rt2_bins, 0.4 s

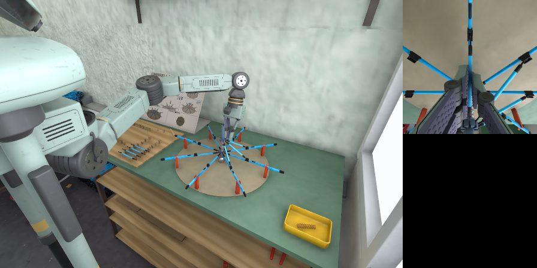R 746 -205 98, -27 0 -96, 1 -100 0, 3. Base. Camera 25 -530 562, 73 48 -50, 54 -84 -1

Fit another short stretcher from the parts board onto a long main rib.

0 128 128 128 128 128 128 216 128 128 128
